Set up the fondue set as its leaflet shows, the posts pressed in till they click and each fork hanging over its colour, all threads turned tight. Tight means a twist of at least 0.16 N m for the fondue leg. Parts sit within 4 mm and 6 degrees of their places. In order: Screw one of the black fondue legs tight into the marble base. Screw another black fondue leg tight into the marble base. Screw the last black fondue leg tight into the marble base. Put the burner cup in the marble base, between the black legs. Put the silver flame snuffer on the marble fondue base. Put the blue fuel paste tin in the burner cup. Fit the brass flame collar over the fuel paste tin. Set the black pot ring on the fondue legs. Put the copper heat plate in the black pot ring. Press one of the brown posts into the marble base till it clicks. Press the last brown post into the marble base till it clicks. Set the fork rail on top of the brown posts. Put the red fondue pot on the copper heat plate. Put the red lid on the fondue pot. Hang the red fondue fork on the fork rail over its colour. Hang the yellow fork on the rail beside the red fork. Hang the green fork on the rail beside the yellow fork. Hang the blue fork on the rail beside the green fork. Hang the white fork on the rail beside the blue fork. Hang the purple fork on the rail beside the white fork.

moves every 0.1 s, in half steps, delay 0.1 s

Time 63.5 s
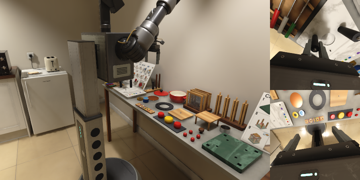C519 R533554551500600500561500421110e554451499 L464627665500600500577500436024e412526662

L499498498501608502500
L499498498501608502500
L499498498501610502500
L497498499501608502500
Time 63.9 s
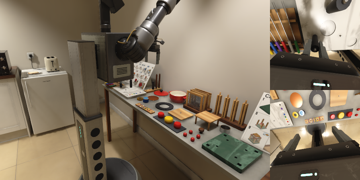C519 R533554551500600500561500421110e554451499 L464627665500600500507500400024e412525662

L497498499503610501500e508488503
L497498499503608501500
L498498501503608501500
L498498501503608501500
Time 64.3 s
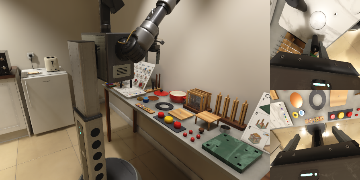C519 R533554551500600500561500421110e554451499 L464627665501600500434500425024e413523662

L500498500503602501500
L500498500503564501500
L500498500502524499500
hold
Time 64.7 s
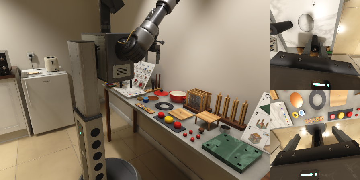C519 R533554551500600500561500421110e554451499 L464627665500600500403500475024e414522662

hold
L500498500502480499510e500494500
L500498500502456499509
L500498500502428499500
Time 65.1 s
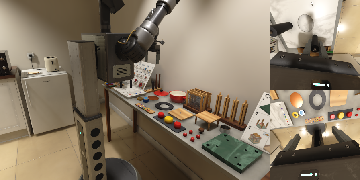C519 R533554551500600500561500421110e554451499 L464627665500600500406500466026e414522662

L497498499500406500500
L500498500499394498500
L500500500499390498500
L500500500500390500500e500506500
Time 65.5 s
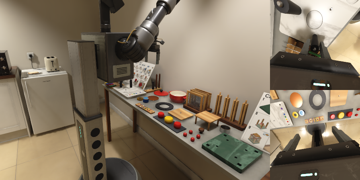C519 R533554551500600500561500421110e554451499 L464627665501600500449501414033e412524662

L499500498500390500500
L502500499500392500500
L497502499500390500500
L500500500500390500500
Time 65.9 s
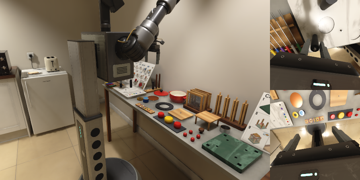C519 R533554551500600500561500421110e554451500 L464627665500600500527500404033e412526662

L500500500499390498500e496502500
L500498500500392500500
L499498498500394500500
L501498497500390500500
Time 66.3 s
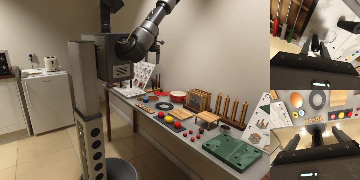C519 R533554551500600500561500421110e554451499 L464627665500600500588500452033e411527662

L500500500500390500500
L501500502500390500500
L500500500500390500500e497502499
L499500498499392498500
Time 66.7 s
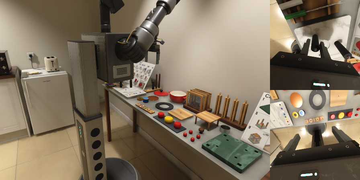C519 R533554551500600500561500421110e554451499 L464627665500600501595500530033e410529661

L502500499499390498500
L500500500500390500500
L500500500500392500500
L500500500500392500500e500502500
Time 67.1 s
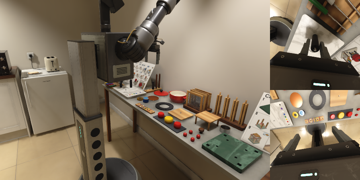C519 R533554551500600500561500421110e554451499 L464627665500600501544499590033e409531661

L500500500500392500500
L502498499499392498500
L499500498499390498500
L499500498500390500500
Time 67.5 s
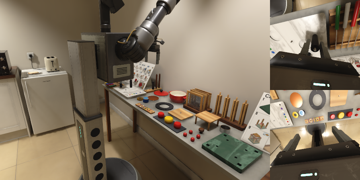C519 R533554551500600500561500421110e554451499 L464627665501600501466500594033e409532661

L500500500500392500500e500500500
L500500500499390498500
L500498500499396498500
L500498500500436500500
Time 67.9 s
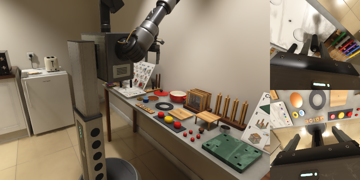C519 R533554551500600500561500421110e554451499 L464627665501600501409500541033e408533661

L500500500500476500500
hold
hold
hold
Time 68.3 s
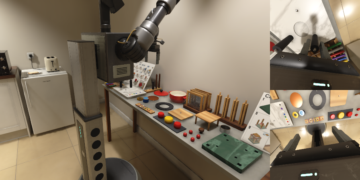C519 R533554551500600500561500421110e554451499 L464627665501600501403500523033e408534661

hold
L499498498500520500467
L499500498500544500500
L500500500500572500500
L500500500501594502500e505490502
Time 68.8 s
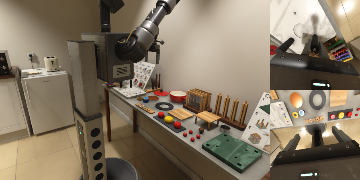C519 R533554551500600500561500421110e554451499 L464627665501600501410500544024e408533661

L500500500501606502500
L500500500501608502500
L500500500501608502500
L500500500501610502500
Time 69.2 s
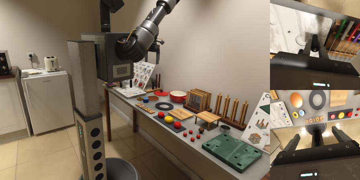C519 R533554551500600500561500421110e554451500 L464627665501600500466500594024e409532661

L500500500501610502500e505490502
L500500500503610501500
L500500500503610501500
L500500500503610501500
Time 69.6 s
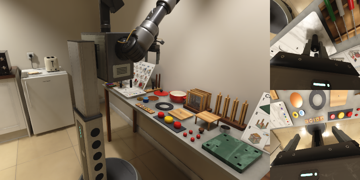C519 R533554551500600500561500421110e554451500 L464627665501600500544500590024e410530661

L499500498503608501500e505490502
L499500498503608501500
L499500498503610501500
L499500498503610501500
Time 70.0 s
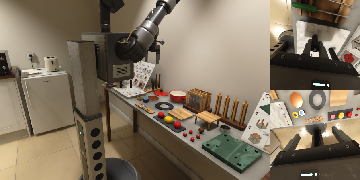C519 R533554551500600500561500421110e554451499 L464627665500600500595500531024e410529661

L499500498502608499500e505488502
L499500498502610499500
L499500498502610499500
L499500498502608499500
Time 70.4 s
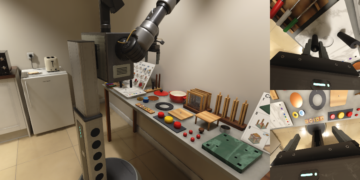C519 R533554551500600500561500421110e554451499 L464627665500600500588500452024e411527662

L499500498502608499500
L499500498502608499500
L499498498503610501500e503488501
L497498499503610501500
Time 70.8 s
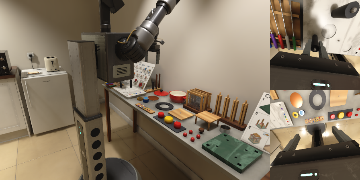C519 R533554551500600500561500421110e554451499 L464627665501600500528500404024e412526662

L497498499501610502500
L497498499503610501500e507486501
L497498499503610501500
L498498501501610502500
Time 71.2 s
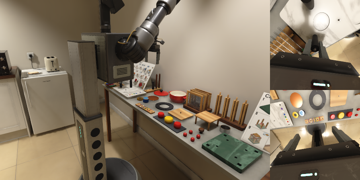C519 R533554551500600500561500421110e554451500 L464627665500600500450500414024e413523662

L498498501501610502500
L498498501502602499500
L498498501502564499500
hold
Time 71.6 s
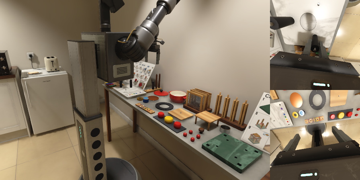C519 R533554551500600500561500421110e554451500 L464627665500600500404500471024e414522662

hold
hold
L498498501502480499510
L498498501500456500509
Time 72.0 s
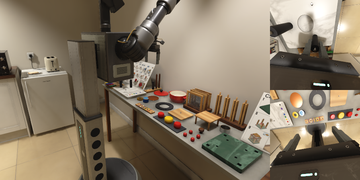C519 R533554551500600500561500421110e554451500 L464627665500600500403500474024e414522662

L498498501500426500500e498502501
L500498500502404499500
L502500499502394499500
L502500499500390500500
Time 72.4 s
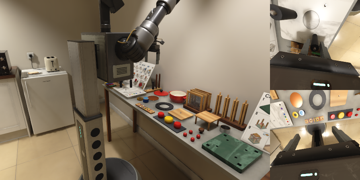C519 R533554551500600500561500421110e554451499 L464627665500600501433501426033e413524662

L500500500499390498500e496506500
L500500500499390498500
L500500500499390498500
L500500500500392500500
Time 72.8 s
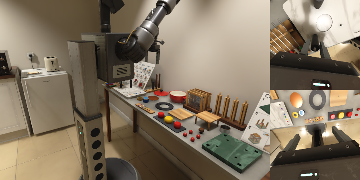C519 R533554551500600500561500421110e554451499 L464627665501600500508500400033e412525662

L499500498500392500500
L502498499500390500500e500504500
L500500500500390500500
L500500500500392500500
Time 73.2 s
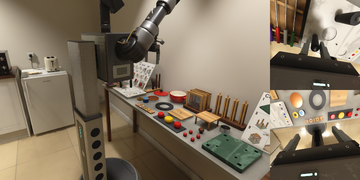C519 R533554551500600500561500421110e554451499 L464627665500600501577500436033e411527662

L499500498499390498500
L500500500499390498500e497506499
L500500500500392500500
L500500500500392500500
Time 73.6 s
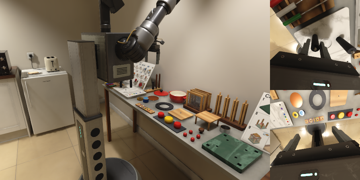C519 R533554551500600500561500421110e554451500 L464627665501600501599499511033e410529661

L499500498500390500500
L500498500499390498500e500502500
L500498500499392498500
L500498500500392500500
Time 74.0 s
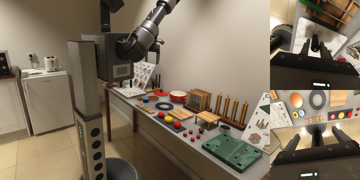C519 R533554551500600500561500421110e554451500 L464627665501600501561499579033e410530661

L499500498498392501500
L502500499499390498500
L500500500500390500500
L499500498500390500500e500502500
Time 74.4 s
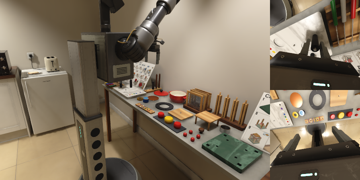C519 R533554551500600500561500421110e554451499 L464627665501600501485499599033e409532661

L502500499499392498500
L500500500499390498500
L500500500500390500500
L500500500500398500500
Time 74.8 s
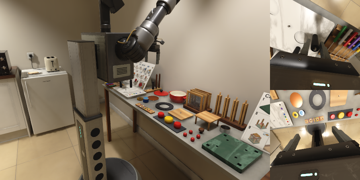C519 R533554551500600500561500421110e554451499 L464627665500600501418500558033e409533661

L500500500499436498500
hold
L499500498500496500500
hold
